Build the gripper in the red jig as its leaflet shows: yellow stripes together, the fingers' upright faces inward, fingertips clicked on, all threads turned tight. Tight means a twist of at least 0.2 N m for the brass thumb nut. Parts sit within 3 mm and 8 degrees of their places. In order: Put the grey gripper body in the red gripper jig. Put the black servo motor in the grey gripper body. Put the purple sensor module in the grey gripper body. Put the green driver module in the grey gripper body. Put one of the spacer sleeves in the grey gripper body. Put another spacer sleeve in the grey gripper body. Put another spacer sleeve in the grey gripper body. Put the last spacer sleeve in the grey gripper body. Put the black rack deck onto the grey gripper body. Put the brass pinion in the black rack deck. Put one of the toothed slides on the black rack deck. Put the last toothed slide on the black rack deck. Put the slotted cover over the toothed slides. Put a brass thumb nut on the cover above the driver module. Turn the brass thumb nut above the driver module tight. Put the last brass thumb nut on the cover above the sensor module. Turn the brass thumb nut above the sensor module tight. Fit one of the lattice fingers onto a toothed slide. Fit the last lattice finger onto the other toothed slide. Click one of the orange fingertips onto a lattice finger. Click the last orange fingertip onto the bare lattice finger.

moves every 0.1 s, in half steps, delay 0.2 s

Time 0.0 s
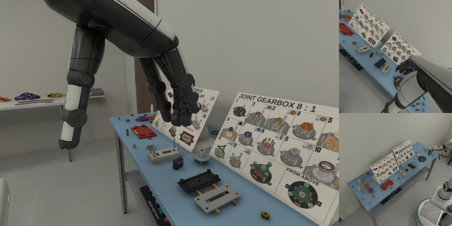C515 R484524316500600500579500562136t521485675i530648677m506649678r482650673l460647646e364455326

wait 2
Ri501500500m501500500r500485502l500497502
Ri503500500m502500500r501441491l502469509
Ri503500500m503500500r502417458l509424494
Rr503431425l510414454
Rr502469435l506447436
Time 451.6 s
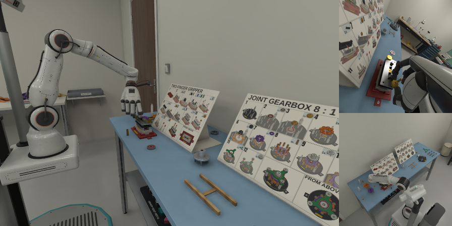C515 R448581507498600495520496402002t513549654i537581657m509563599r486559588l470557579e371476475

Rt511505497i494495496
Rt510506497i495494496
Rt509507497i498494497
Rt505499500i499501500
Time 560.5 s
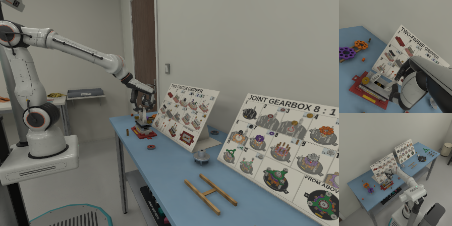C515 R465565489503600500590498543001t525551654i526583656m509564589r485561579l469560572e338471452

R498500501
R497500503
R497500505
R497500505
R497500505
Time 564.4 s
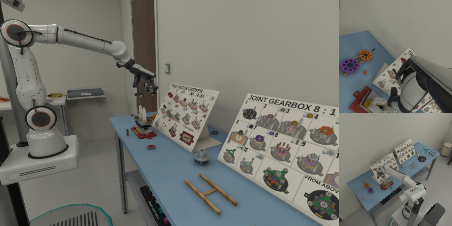C515 R466550516511598482587500550016t524540654i525593656m509562605r486557594l470555585e346470452

R505590576490490493500
R502588551495494495500
R501578527499494496500
R502558506
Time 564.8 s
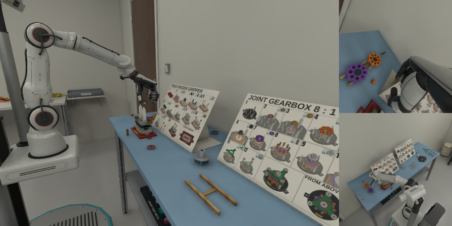C515 R468567536518594472582501557016t524540654i525593656m509562605r486557594l470555585e359471464

R499544496
R498524494
hold
hold
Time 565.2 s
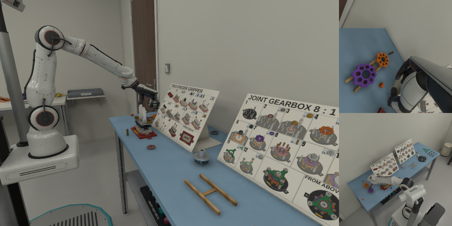C515 R468581540520594472580501559016t524540654i525593656m509562605r486557594l470555585e364473469

hold
hold
hold
hold
R499498496
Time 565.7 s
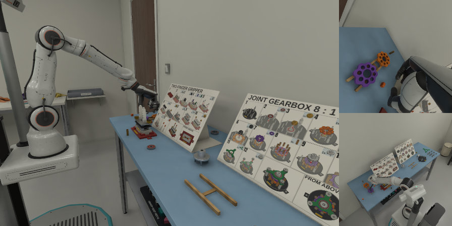C515 R468582540520594472580500559016t524540654i525593656m509562605r486557594l470555585e364473469

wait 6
R498518499
R496538499
R496558499
R496564499
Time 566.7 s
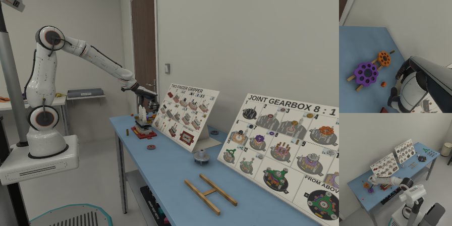C515 R467586540520594472581500559016t524540654i525593656m509562605r486557594l470555585e366473470

R498554499
R499536498
R499518498
hold
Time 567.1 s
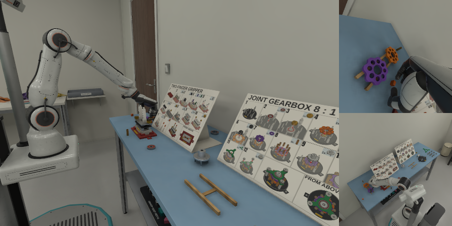C515 R467597540520594472580500559016t524540654i525593656m509562605r486557594l470555585e369475474

hold
Rt500505500i500498500
Rt500511500i500492500
Rt500512500i501488500
Rt501500500i500500499
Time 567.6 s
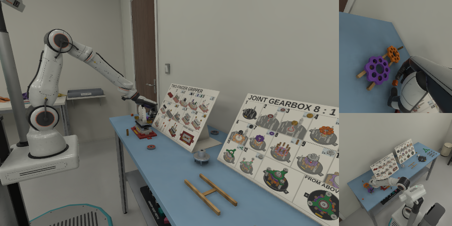C515 R467598540520594472580500559013t524543654i525592656m509562605r486557594l470555585e370475475

Rt501501499i501498498m500500497r500500498l500500498
Rt501505497i501495497m500499495r500500496l501500496
Rt500509496i501491496m500500495r500500496
Ri501493497m500500495r500500496l501501496
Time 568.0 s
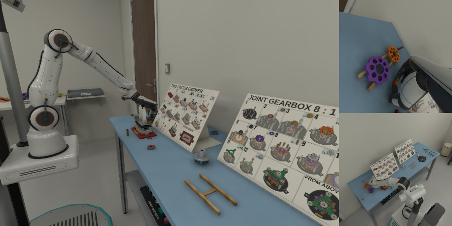C515 R467598540520594472580500559005t525548654i525587655m509562605r486557593l470555584e370475475

Rt501508497i501493497m500500496r500500496l501501496
Ri501493498m500500496r500501496
Rm500500496r500501496l500501497
R499496498t501508497i501492497m500500496r500501496l500501497
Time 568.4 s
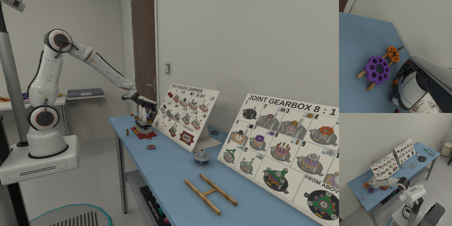C515 R467598540520594472580500559000t524551653i526584654m509562598r486557588l470556579e370475475

R499484498m500500496r499501496l500501497
R499470498t501509497m500501496r499501497l500501497
R498456499
R498448499i501491497m500502498r500502498l500501498
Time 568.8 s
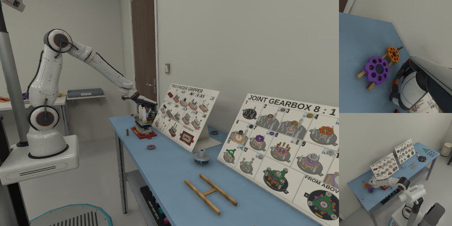C515 R467596540520594472580500560000t525551653i526583655m509562592r486558582l470558575e369475473

R499442498
R499440498
R499430498r499502499
R498420494
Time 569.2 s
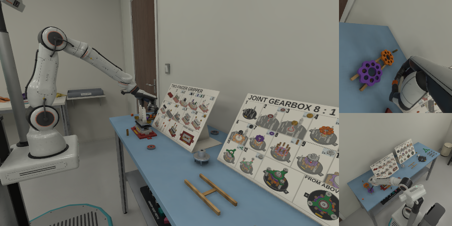C515 R467587540521594472580500560001t524551654i525583656m509564589r486559580l469559572e366473470

R496406478500504500500
R491398461500510500500
R486396444502514499500
R482402430500514500500
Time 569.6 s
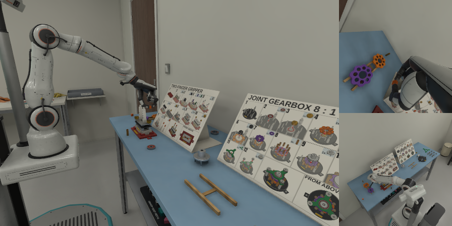C515 R467570538521594472581499559001t524551654i525583656m509564589r485561579l469559572e360472464

R479420421500514500500
R478444417500514500500
R478478415498514501500
R475502413498514501500
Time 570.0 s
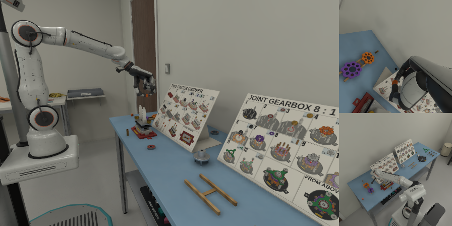C515 R463548522519594472587497550001t524551654i525583656m509564589r485561579l469559572e345470451

R479528425498512501500
R484542444498510501500
R493544469
R498538484
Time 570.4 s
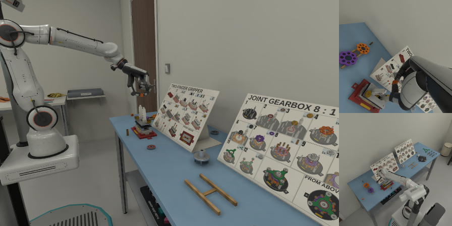C515 R459548507517594472590496543001t524551654i525583656m509564589r485561579l469559572e337472446

R499522496
hold
hold
R499500498
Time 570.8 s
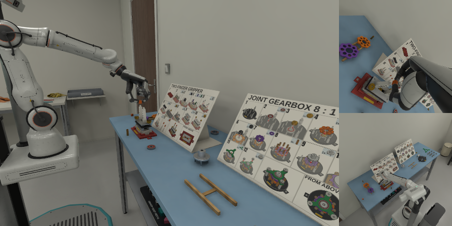C515 R457556503516594470591497540001t524551654i525583656m509564589r485561579l469559572e336472445

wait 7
Ri502491495
R500500500
hold
hold
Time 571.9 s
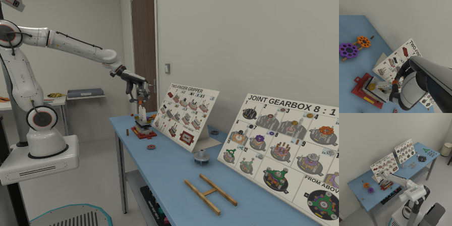C515 R457556503516594470591497540001t524551654i526583656m509564589r485561579l469559572e337472445

hold
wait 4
R500500500499500498500
R500502500
R498502499501502496500
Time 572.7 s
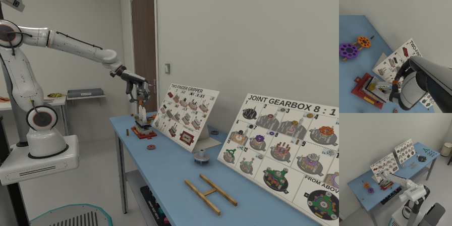C515 R457556503516594470591497540001t524551654i526583656m509564589r485561579l469559572e337472445

R498504499501502496500
R500504500
R502506499499500498500
R499506498
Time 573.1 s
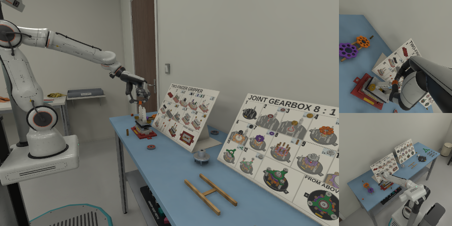C515 R457557503518594470592495540001t524551654i526583656m509564589r485561579l469559572e336472445

R499504498
R499504498
R499504498
R500504500t502508497
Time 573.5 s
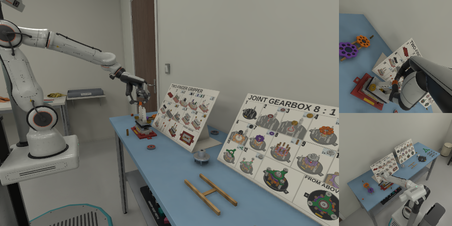C515 R457559503519593470592494540001t524551654i526583656m509564589r485561579l469559572e337472445

R500504500
R499504498
R499506498
R499508498
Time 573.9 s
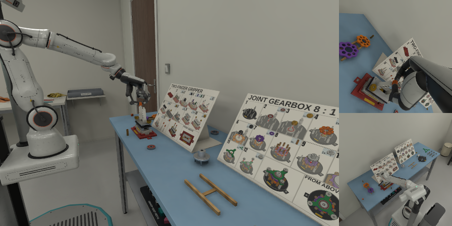C515 R457559503519593470592494540001t525551654i526583655m509564589r485561579l469559572e337472445

R499508498
R500498500
hold
hold
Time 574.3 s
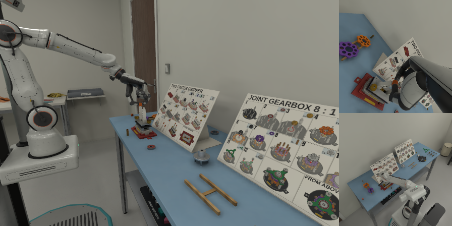C515 R457560503519593470592494540001t525551654i526583655m509564589r485561579l469559572e337472445

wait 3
R499500498t502511496i502489495
Rt503517492i503484491l500500501
Rt503519491i503483490
Rt503519491i504482490l501500500
Ri504482490
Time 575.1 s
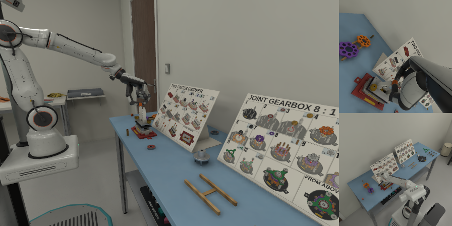C515 R457560503519593470592494540001t525551654i526583655m509564589r485561579l469559572e337472445

Ri501481489
hold
hold
hold
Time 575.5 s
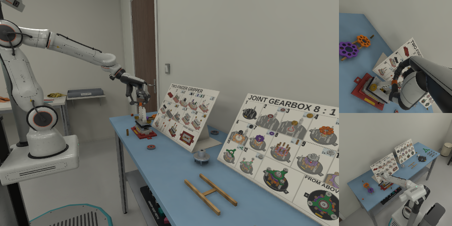C515 R457560503519593470592494540000t525552654i528583656m509564589r485561579l469559572e337472445

hold
R499504498
R499508498
R499512498
R499516498
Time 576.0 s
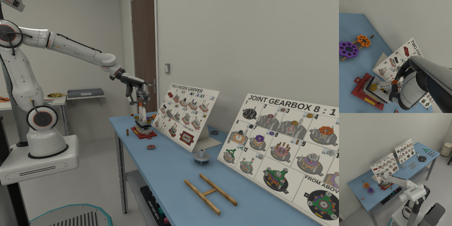C515 R457560503519593470592494540000t525552654i526583655m509564589r485561579l469559572e337472445

R499518498
R499520498
R499520498
R499520498
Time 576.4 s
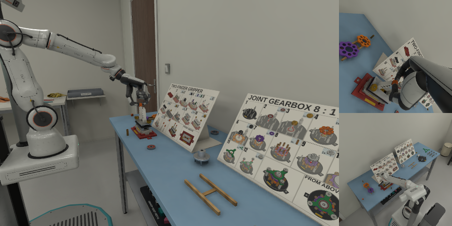C515 R458561504519593470591494540000t525552654i526583655m509564589r485561579l469559572e337472445

R499522498
R499526496t503520491i504482491
R499528496
R497528497
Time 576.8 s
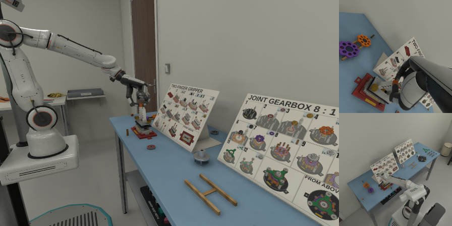C515 R458562504520593470591493540001t524552653i526583655m509564589r485561579l469559572e337471446

R497526497
hold
hold
hold
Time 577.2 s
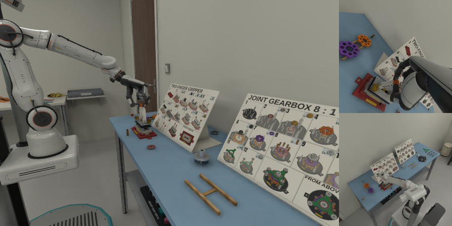C515 R458563504520594471591493540000t522553652i531583656m509564589r485561579l469559572e338471446

R497512497
R497504497t504514494i498485492
R499504496t501505498i499495498l500501500
Rt500499500i501500500l500500501
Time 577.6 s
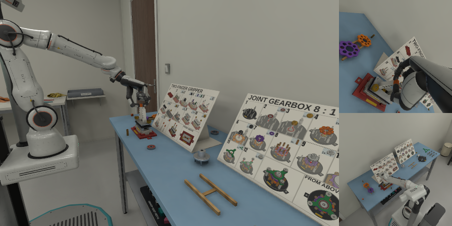C515 R458563504520594471592493540000t522553653i531583656m509564589r485561579l469559572e338472446

Ri502501500l500499500
R499504498t500498500i501502500l501499500
Rt500498500i500502500l501500500
Rt500496500i500503499
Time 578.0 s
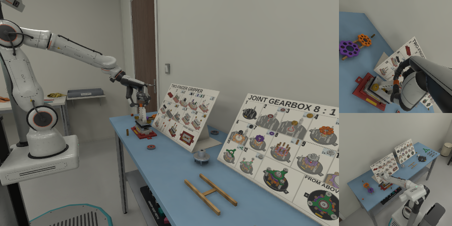C515 R457563503519593470592494540002t521551653i531585656m509564589r485561579l468559572e338472446

hold
Rt501497500i498502500m500499505r500499502l500499502
Rt502497501i497502501m500498510r500497509l500500505
Rt502497501i496501501m500497511r500498506l501498505
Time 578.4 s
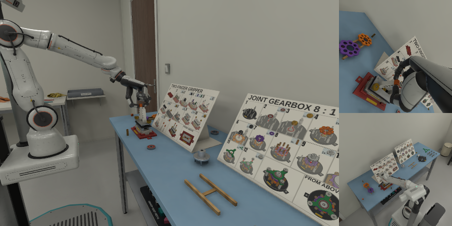C515 R457563503519593470592494540007t521548653i531588655m509564589r485561579l468559572e338471446

Rt502498501i497501501m500500508r501496506l502498508
Ri497501501m500500506r501497505
Rt501499501i498500500l501499505
Rr500500503
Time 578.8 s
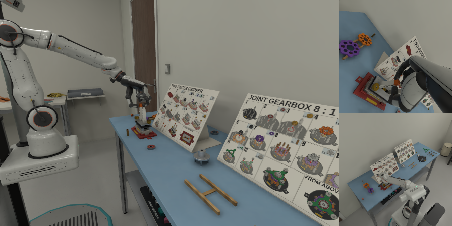C515 R457563503519593470592494540009t524545654i527589656m509561601r486558587l469557579e338471446

R499498498m500500501r500501502l500499502
R499488498
R499474498t500498500i499503500r500501502
R499458498t500496500i499504500
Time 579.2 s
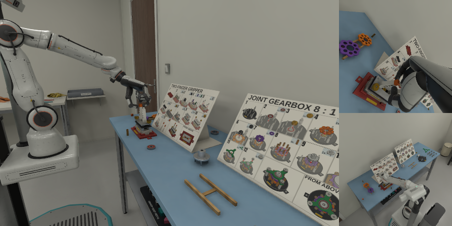C515 R457563503519593470592494540010t524544655i525589657m509561605r486556592l470556584e338471446

R498448501
R494442516502498501500
R487448535503494503500
R474454563506488507500
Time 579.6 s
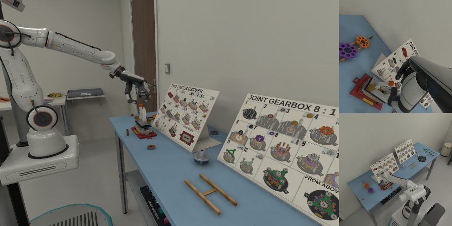C515 R457555503519593470592494540015t524541655i524593657m509561605r486557594l469555585e336472444

R465458589509484508500
R458470608509480510500
R458488614510476512500
R460510615512474513500
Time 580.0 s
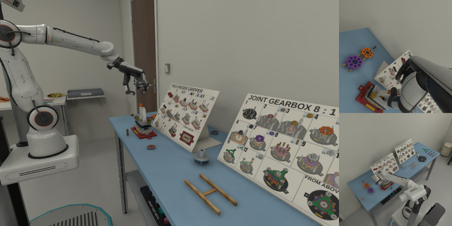C515 R452544517518595475588495547016t524540655i524593657m509561605r486557594l469555585e337472443

R462530613514472513500
R462548609514472513500
R465560604514474513500
R465570602514476513500
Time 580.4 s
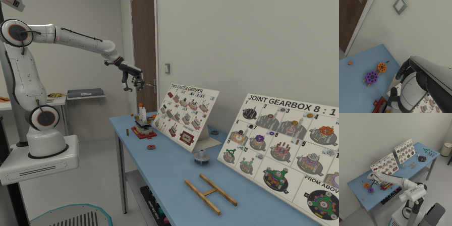C515 R443546542514598484578499562016t524540655i524593657m509561605r486557594l469555585e344471449

R465574597513478511500
R466578593513478511500
R469578588512480511500
R474576576511484509500
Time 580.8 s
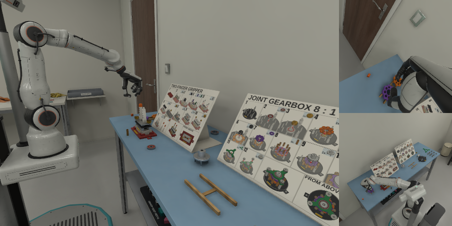C515 R434560565507599493566501575016t524540655i524593657m509561605r486557594l469555585e353471459

R480572560509488508500
R487558533507494504500
R494540514507498502500
R497522503
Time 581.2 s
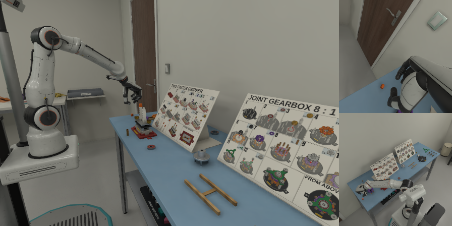C515 R428576582501600497556502583016t524540655i524593657m509561605r486557594l469555585e361473472

hold
hold
hold
hold
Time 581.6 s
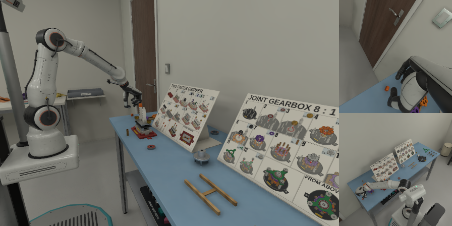C515 R427582584500600500555500584016t524540655i524593657m509561605r486557594l469555585e362474475

R499498498500498500500
hold
R501498496500500500500
hold
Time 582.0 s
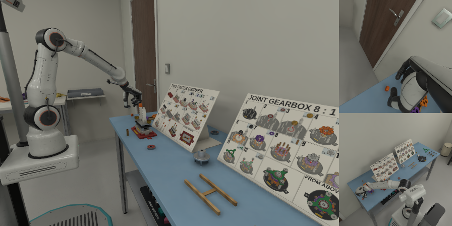C515 R427582584500600500554500584016t524540655i524593657m509561605r486557594l469555585e362474475

hold
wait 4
R497516497
R495538495
R496558495
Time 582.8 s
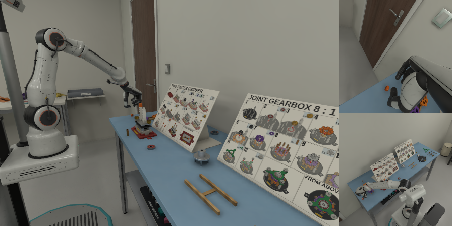C515 R427582584500600500555500584016t524540655i524593657m509561605r486557594l469555585e362474475

R499564496
R499552496
R499536496
R499516498
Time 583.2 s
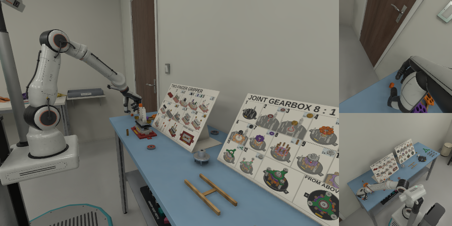C515 R427593584500600500555500584016t524540655i524593657m509561605r486557594l469555585e365475479

hold
hold
Rt500506500i500497500
Rt500511500i501492500
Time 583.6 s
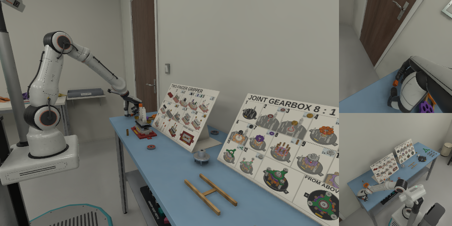C515 R426599584500600500555500584016t524540655i524593657m509561605r486557594l469555585e366476481

Rt500512500i501488500
Rt500501499i500499499l501500499
Rt500495500i500499500l501500500
Rt501497498i501496498m499500499r500500499l501500499
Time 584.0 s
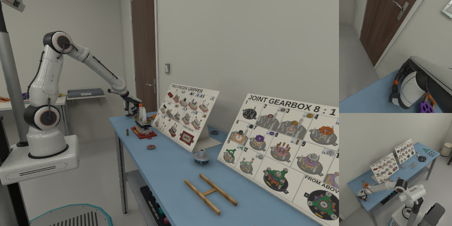C515 R426599584500600500555500584001t524550655i525585657m509561605r486557594l469555585e366476481

Rt501504497i502491497m500500496r500500496l500501497
Rt501510496i502488495m500500495l501500496
Rt499501501i499501501m500501502r499500502l500500501
Rt500504500i500499500m500500502r499501501l500500501
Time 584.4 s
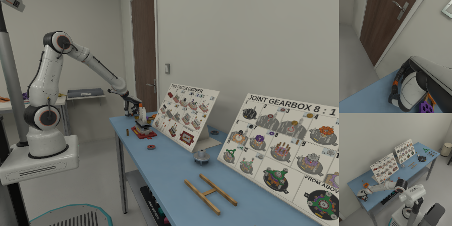C515 R426599584500600500555500584002t525548653i526581655m509561602r486557591l470556582e366476481

Rt501508498i501495498m500501497r500501497l500501498
Rt501509496i501491495m500500495
Rt501509497i502490496m500500495r500500496l501501496
Rm500500496r500501496l501501497
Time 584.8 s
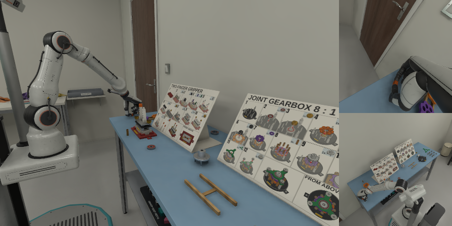C515 R426599584500600500555500584001t525550654i526582656m509562599r486557589l470556580e366476481

Rt501509497m500500496r500501496l501501497
R499498496m500500496r500501496l500501497
Rm500500496r499501496l500501497
R499496498m500500496r499501496l500501497
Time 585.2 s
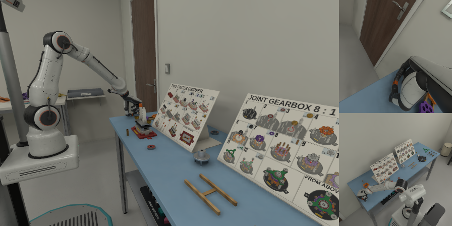C515 R426599584500600500555500584001t525550654i527581656m509562595r486558585l470558577e366476481

R499484498
R499470496m500502498r500502498l500501498
R502454491
R507444481500502500500
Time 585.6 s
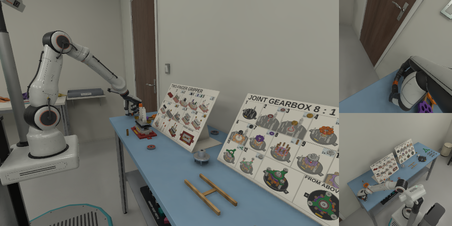C515 R426596584500600500555500584001t525550654i527581656m509562590r486559581l469559573e365475479

R516432460500506500500
R522426440500512500500
R528420423500514500500
R533420412498516499500
